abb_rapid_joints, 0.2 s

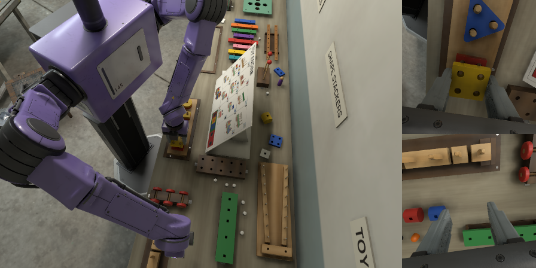R joints 132 24 8 94 -20 -50 -3, 530 -321 152, 0 0 -100, -48 88 0, 56. L joints 124 -13 41 120 -66 -33 49, 294 -3 71, 1 0 -100, 91 40 0, 51. Torso joints 817. Base. Camera 623 -356 950, -26 42 -87, 85 53 1
T_ROB_R: MoveAbsJ [132.1,24.0,8.1,93.6,-20.3,-49.9,-2.6], vmax, fine, tool0;
T_ROB_R: g_MoveTo 55.5;
T_ROB_L: MoveAbsJ [124.2,-12.6,41.3,119.5,-66.2,-32.8,49.4], vmax, fine, tool0;
T_ROB_L: g_MoveTo 51.0;
Set_torso [817.2];
Set_base [0.0,0.0,0.0];

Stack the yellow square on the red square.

T_ROB_L: MoveAbsJ [122.6,-12.7,40.9,118.9,-68.1,-33.0,50.7], vmax, fine, tool0;
T_ROB_L: g_MoveTo 41.0;
Set_base [-0.2,0.0,0.0];
